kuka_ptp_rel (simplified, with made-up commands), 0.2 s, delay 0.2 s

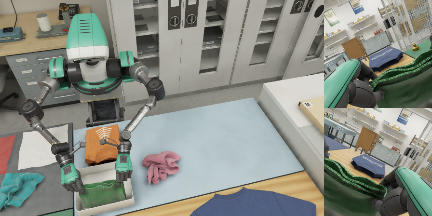R joints 96 28 -82 66 49 -30 51, 792 -75 956, 43 31 -85, 87 10 48, 0, tips 16 37 123, 16 61 125, 7 45 63, -10 43 56, -22 42 51. L joints 108 29 -103 72 38 -34 84, 784 84 953, 47 -24 -85, -88 -4 -48, 0, tips 16 -39 123, 16 -61 125, 6 -45 63, -10 -43 56, -22 -42 51. Torso joints 175. Base. Camera 1426 185 2077, -69 12 -71, 17 98 -1

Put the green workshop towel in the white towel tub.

R: PTP_REL {A1 -0.50, A2 -0.26, A3 -0.03, A4 -0.36, A5 -0.63, A6 0.21, A7 0.09}
R: GRIP(0.0)
L: PTP_REL {A1 -0.86, A2 -0.21, A3 0.14, A4 -0.52, A5 -1.11, A6 0.33, A7 0.32}
